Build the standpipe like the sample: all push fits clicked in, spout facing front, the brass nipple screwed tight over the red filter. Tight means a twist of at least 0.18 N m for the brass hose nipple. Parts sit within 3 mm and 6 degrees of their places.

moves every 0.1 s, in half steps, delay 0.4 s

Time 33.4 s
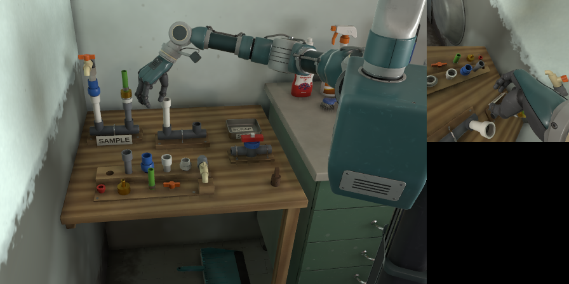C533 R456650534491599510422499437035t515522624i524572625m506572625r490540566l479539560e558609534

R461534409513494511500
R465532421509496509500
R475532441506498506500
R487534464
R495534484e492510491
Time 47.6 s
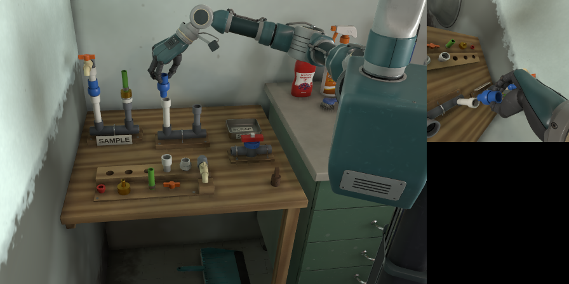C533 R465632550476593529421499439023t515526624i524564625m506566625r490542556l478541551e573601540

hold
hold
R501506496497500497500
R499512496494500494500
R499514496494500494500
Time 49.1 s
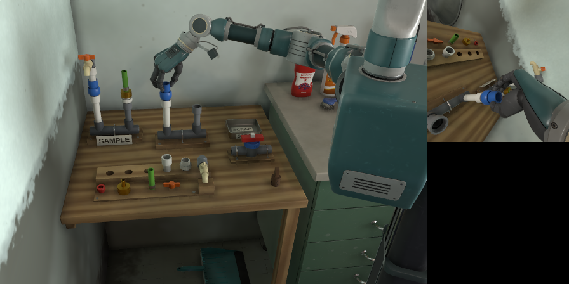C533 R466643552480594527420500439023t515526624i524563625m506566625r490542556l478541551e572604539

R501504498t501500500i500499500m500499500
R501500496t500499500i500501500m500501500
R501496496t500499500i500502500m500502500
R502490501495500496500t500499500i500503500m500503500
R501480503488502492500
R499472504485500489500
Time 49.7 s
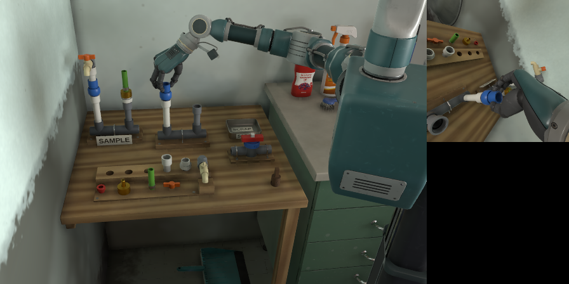C533 R466643552479594527420500440024t514526624i524564625m506566625r490542556l478541551e572605539

R499470502485500489500t501503500i500497500m500497500r500498510l501498509
R499476502485500489500t501509500i500494500m500491500
R501482503485500489500t501512500m500488500
R499488502485500489500t500510500i500495500m500495500
R500496500485500489500t500503500i500495500m500495500
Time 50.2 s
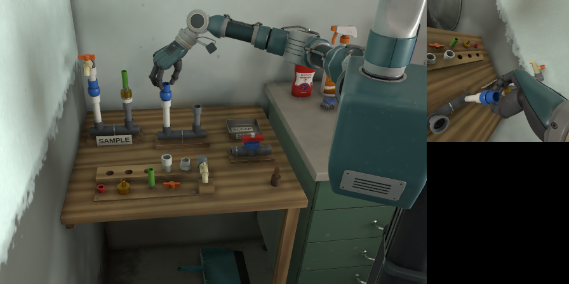C533 R466640553484597521420500440029t514524624i524567625m506569625r490542556l478541551e569604538

R500498500485500489500t500503500m500498500
R501500498485500489500t501510496i499494498m500493497r500500499l500500499
R501500498t500501500i500499500m500499500r501500500l500499500
R501502496t500505499i499496499m500497499r500500499l500500499
R503504497t501511496i498493498m499494498r500500497l500500498
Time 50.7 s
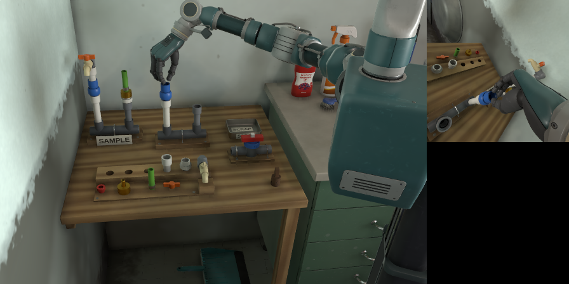C533 R466637554494600507420499440009t515535624i524560626m506559625r490540566l479539560e560601536

R503508497t500498501i500501500m500502500r500500501l500501500
R501516496r500500501l500500501
R501522496
R501528496t499495501i501503501m500504502
R503536497t499495502i501505502m500505503
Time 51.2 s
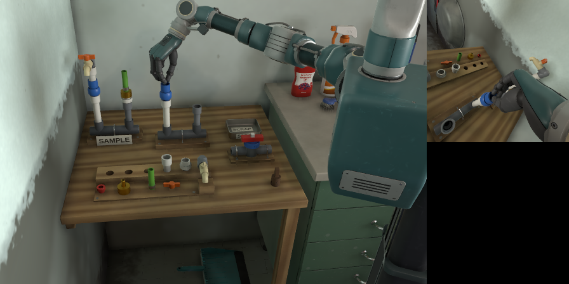C533 R466638553499600500420499440000t516542622i523553624m506553624r490540565l479539559e555601534

R503542499t499494502m501506505
R504544499t499494502i502508503m501508506
R506544500t500493502i502510504m501510507
R506540500500500494500t500493502i503512505m501513508
R508526501t500492502i503514505m501514509e502502501
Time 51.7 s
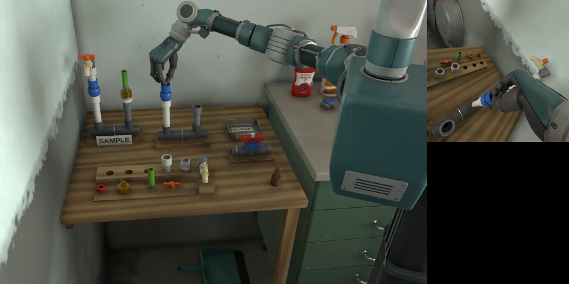C533 R465640553497600500420498440000t515540623i523551623m506552621r490540566l478539559e555602534

R508508501t500488502i503519505m501519509e501492503
R507490498t500484502i503524504m501524509
R506476496t499482502i503523503m501525508
R504478493t499482502i503519502m501521505
Rt500500499i500500499m500509500
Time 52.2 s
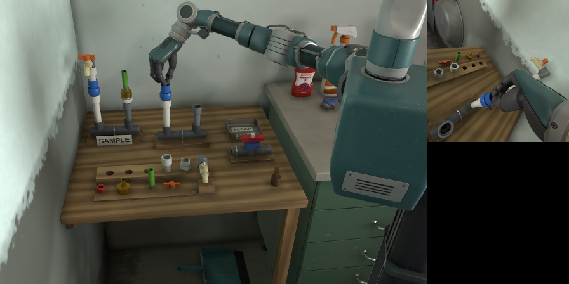C533 R465640553497600500420497440000t515540624i522550624m506551621r490540566l478539559e555602534

Rt500506499i499490498m500491496
Rt500508499i498488498m499486496
hold
hold
R503482492502500501500t500499500i500501500m500500499
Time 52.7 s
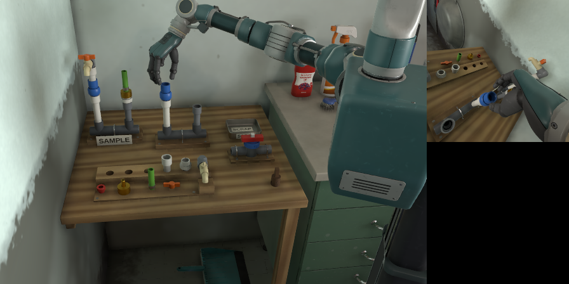C533 R465636553499600500420499440038t515523625i526575627m507577630r490540566l478539559e555600534

R503470484504500501500t500496500i500504500m500503499
R504484461505500504500t500495500i500505500m500504499
R508516439508500507500t500498500i500502500m500502500
R509548421512500508500t500494500i500506500m500506500
R511562415513500511500t500498500i500502500m500503500
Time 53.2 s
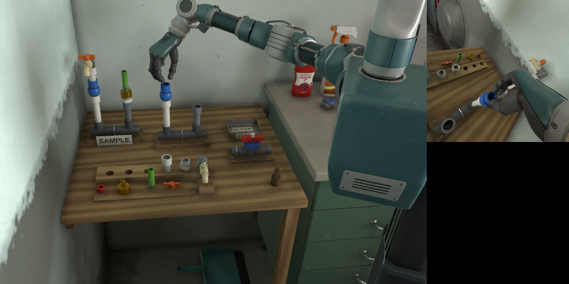C533 R466636553499600500420500440018t515531624i524563625m506563626r490540566l478539559e556599535

R511572409515498513500t500492500i500507500m500507500
R511572409515498513500i500505500m500506500e548520508
R511572409516500514500i500505500m500505500
R513572411516500514500
R511572411515500511500
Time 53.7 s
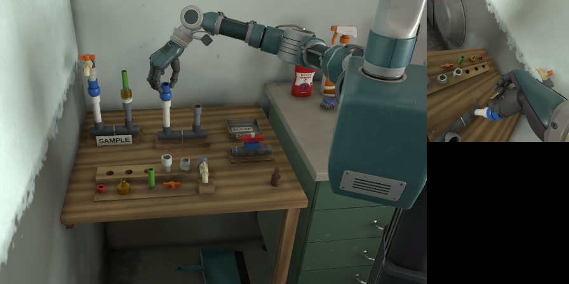C533 R467640540493599509420500440031t515524624i524570625m506570625r490540566l478539559e567604538

R509568415513500511500
R509564423510498508500
R508556437508498507500
R505548460
R503540478
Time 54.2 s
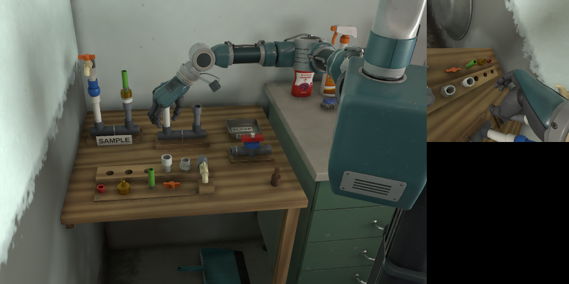C533 R469658518482596522420499439042t515519624i524575625m506576625r490540566l478539559e576609539

R503536492
R501534496t500504500i500497500m500497500
R501534496t500506500i500491500m500492500
R501532496i500490500m500489500
R503528499t500505500i500495500m500495500
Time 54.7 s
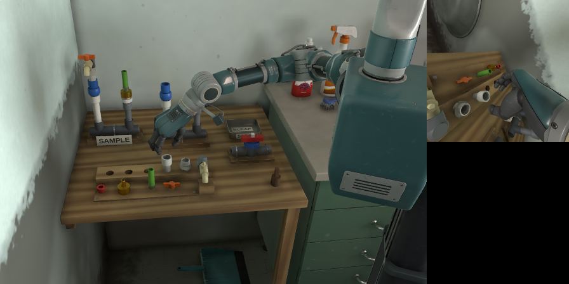C533 R470672505478593527421499439042t515519624i524575625m506576625r490540566l478539559e575616537

R501520498t500504500i500496500m500496500
R501512498t501502500m500499500
Rt501509498i499494499m500494498r500500498l501500498
R503502499t502517495i499492497m500492496r500500497
Rt502519494i499491497m500491496l501501497
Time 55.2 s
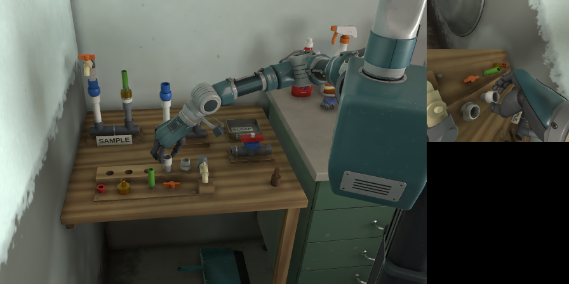C533 R470680505478594527421499439028t515524624i524566626m506567625r490540566l478539559e574619536

Rt502520494i499490497m500490497r500500497
Rr500500497l501500498
Rl500500498
R501494498r500500497l500500498
R501482498
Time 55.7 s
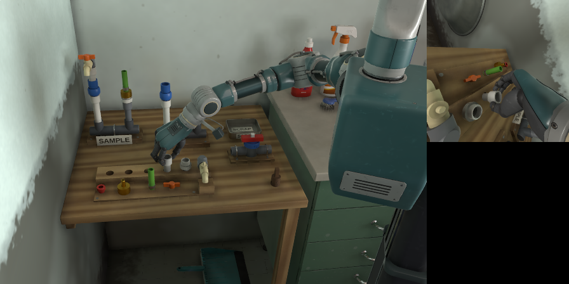C533 R470682505478594527421499439024t515526624i524564625m506566624r490540563l479539557e574620535

R501460498m499490496r500501497l500501498
R501440498
R501422504
R499410515t502518495r500501498l500501498
R496402532
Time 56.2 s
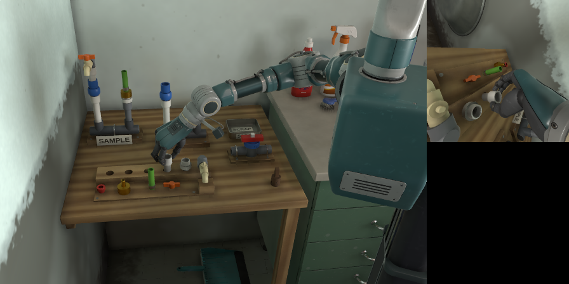C533 R470681505478594527421499439023t515526624i524564625m507565625r490540560l479540554e574619535

R496404549500502500500
R494410563r499501499e509458511
R495414572
R494416574
R494418574
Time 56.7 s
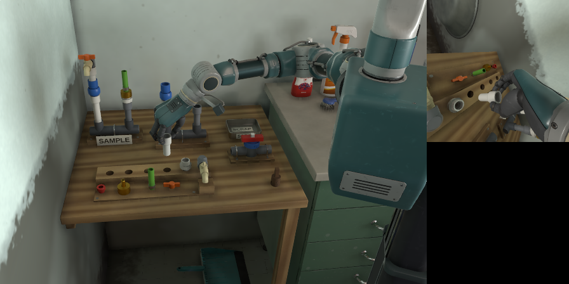C533 R469662509478594527421499439023t515526624i524564625m506565625r490541557l478541551e576612538

R492416573
R492416573
R495416572
R495418572
R496432570
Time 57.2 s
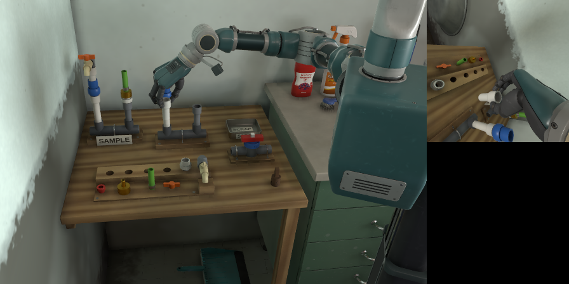C533 R468640527478594528420499440023t515526624i524564625m506565625r490542556l478542551e577603540

R496458564
R497490547
R498518525
R500526506
R503518499502502501500
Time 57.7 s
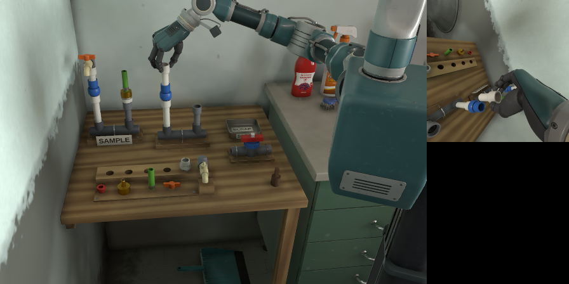C533 R466621546478594527420499440023t515526624i524564625m506565625r490542556l478542551e572598540

hold
hold
hold
R500504494
R500510494498500499500
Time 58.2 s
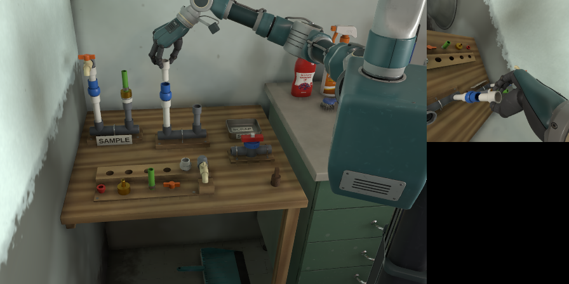C533 R466623553478594528420499440023t515526624i524564625m506565625r490542556l478542551e570599539

R500512494
R501512496e500500500
R501516496e506500500
R503520497
R503526497
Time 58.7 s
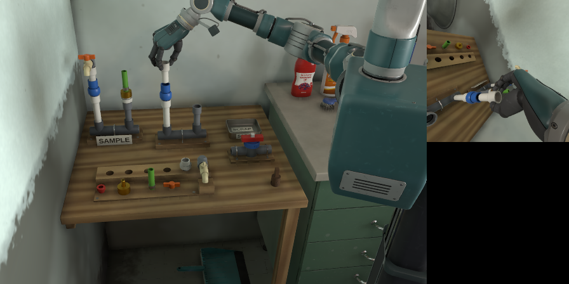C533 R466624552478594528420499440023t515526624i524564625m506565625r490542556l478542551e571599540

R503526497
R501516496
hold
hold
R501502498t502514497i498493499m500493498r500501500
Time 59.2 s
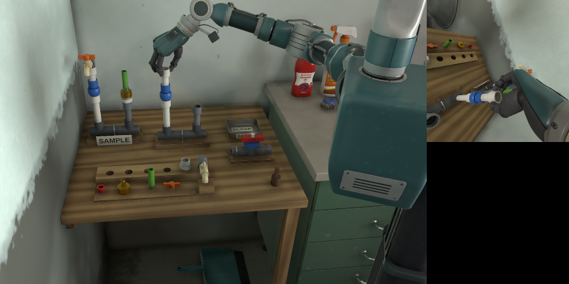C533 R466630552478594527420499440023t515526624i524564625m506565625r490542556l478542551e572600540

Rt501505499i499498499m500498499
R501500496t500499500i500501500m500501500r500499500
R503496497t500499500i501501500r500499500
R503488499495500496500t500499500i501502500m500502500
R501480503488500492500t500499500i500502500m500502500
R499474502483500488500t500499500m500502500
R497472501483500488500t501504500i499497500m500498500r500499510l501497509
R499476502485500489500t501510500i499492500m500491500
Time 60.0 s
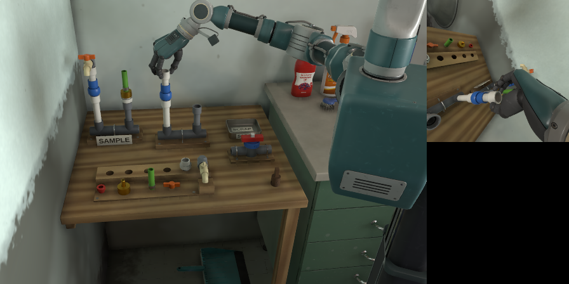C533 R466631552478594527420499440027t514524624i524565625m506566625r490542556l478542551e572601540

R499482502485500489500t501513500i500494500m500489500
R499490502484500486500t500510500i500495500m500495500
R500496500484500486500t500504500i500496500m500496500
R500500500485500489500t500504498i499497499m500497499
R501500498487500489500t502516494i498491497m499490496r500500498l500501498
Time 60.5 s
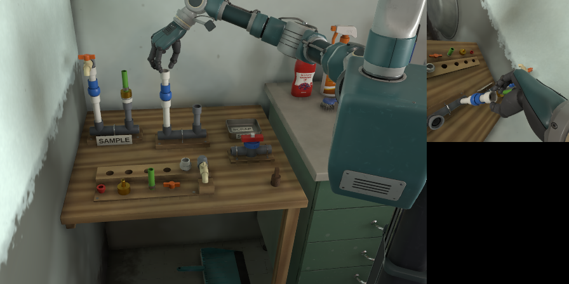C533 R465626553487598515420499440023t515527624i524564625m506565625r490540563l479539558e565598538

R501500498492500493500t500503499i500498499m500499499r500499500l500500499
Rt501509497i500495498m500496498r500500498l500501498
R503506497t501508497i500495499m500498499r500500497l501500497
R503508497t502515493i498492497m499493497
R503516497t501510496i499495498m500496498r500500497l501501497
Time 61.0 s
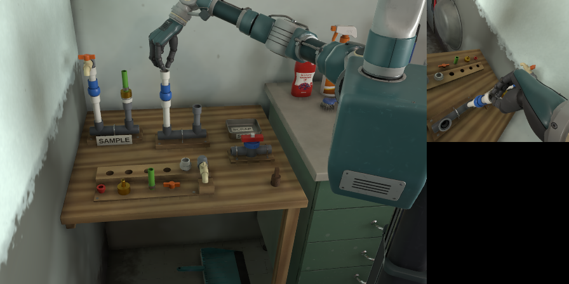C533 R465626553497600501420499440001t516540623i523556624m506555624r490541566l479539560e555596535

R501522496500500500500t499491503i500503501m501504502r500500502l500500502
R501526496m501505503r500501503l500500504
R503532497i501504502m500507504
R503538499i501505502m500508505r500500502
R503544499t500494502i502507503m501510506
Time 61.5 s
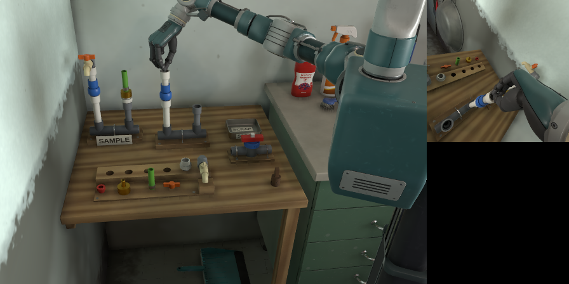C533 R465628553499600500420499440000t516546621i523553624m505552622r490540562l479539556e554596534

Ri502509503m501512507
R504538499t500493503i502511504m501514508
R504524499t500492503i503512504m501516509
R504506499t500487503i503517504m501521509
R503488499t500483503i503521504m501525509
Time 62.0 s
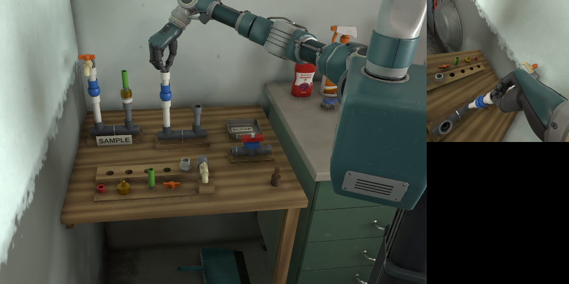C533 R465629553497600500420497440000t515541623i522550623m506550620r490541566l479539560e554598534

R503472497t500480503i502521503m501526508
R504476493t500481502i502517502m501521505
R504484493t500499499i499497499m500501499
Rt500506498i499491498m500489496
Rt500508499i499490499m500486496
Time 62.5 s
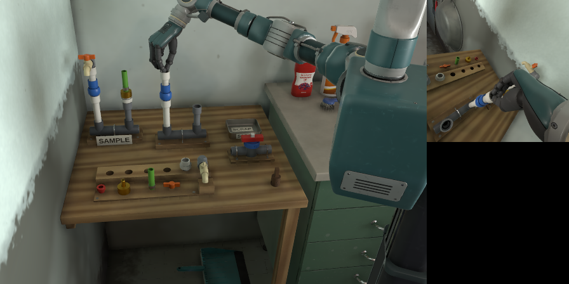C533 R465628554498600500420499440004t516540624i524558625m506559625r490540566l479539560e554597534

hold
R502488494t500504499i499498499m499496498
R504472489502498501500t499500500i500500499m499500500
R511478474503494503500t500497500i500503500m500503500e516494508
R519508456503490505500e539512515
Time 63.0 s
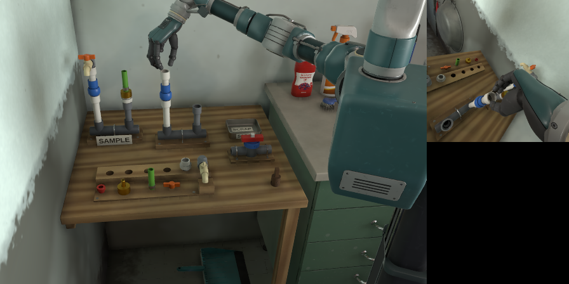C533 R465625553499600500420499440022t515529624i524565626m507567627r490540566l479539560e554595534

R529544438504486506500t500494500i500506500m500505499
R532566429506484506500i500504500m500504500
R534576423506480508500t500496500i500504500m500504500
R533580420507478511500t500495500i500504500m500504500
R533580420507476511500i500504500m500504500
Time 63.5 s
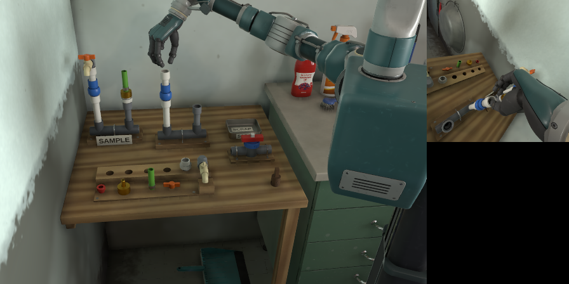C533 R467622549497600501422499437021t515529624i524565625m506565626r490540566l479539560e558595536

R534578423509474511500
R533580425508474509500
R533580425508476509500
R533580425508478509500
R532580429507480511500e528516499
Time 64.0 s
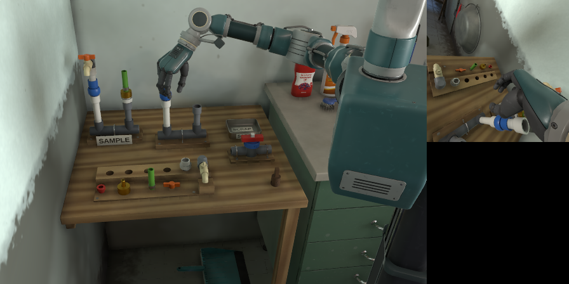C533 R474640532489599507434498425034t515522624i524572625m506572625r490540566l479539560e573605539

R527580439506484508500e520516498
R519578456503488505500
R511568472501492503500
R507556485
R504540495
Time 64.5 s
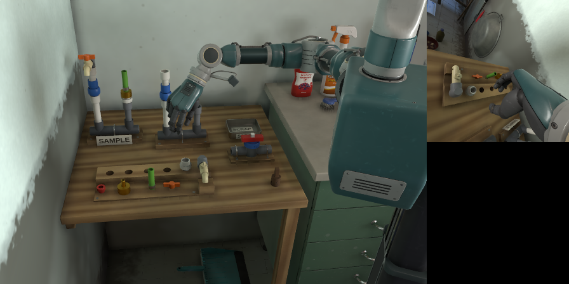C533 R482660514479597511451499413037t515521624i524573625m506573625r490540566l479539560e582610539

R503532497
R501528498t500506500i500494500m500494500
R501530496i500490500m500490500
R501526498i500495500m500495500
R501522498t500505500i500495500m500495500
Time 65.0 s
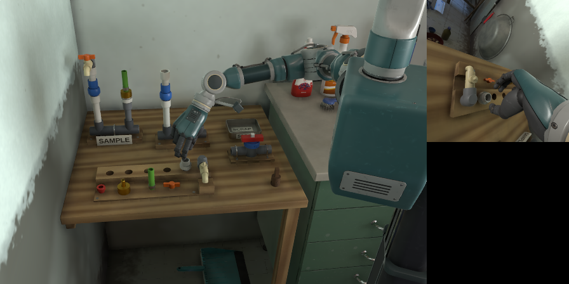C533 R484677508476596511456499410037t515521624i524573625m506573625r490540566l479539560e583615538

R501514498t500504500
Rt500502499m500498499
Rt501508498i499496499m500495498r500500498l500500498
Rt502515496i499493498m500493497r500500497
Rt502516495m500492497l501500497
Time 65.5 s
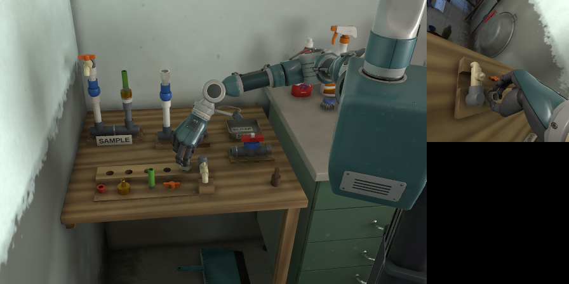C533 R484683508476596511456499410023t515527624i524566625m506566625r490540566l479539560e582618537

Rt502517495i499492498m499491497r500500497
Rr500500497l501501498
R501498496l500500498
R501486496r500500497l500500498
R501470498
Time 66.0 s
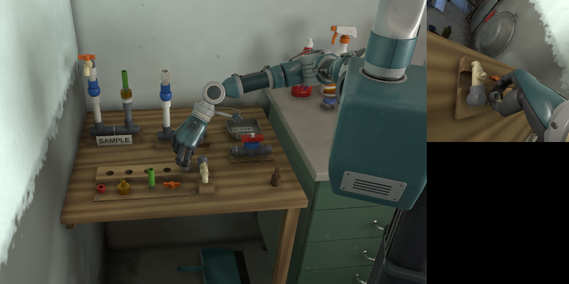C533 R484684508476596511456499410020t515529624i524563625m507564625r490540563l479539558e582618537

R500446500502502501500i498492497r500501497l500501498
R503428505500504500500
R504412525500510500500
R508408545500514500500r500501498l500501498e527454513
R510416571500518500500
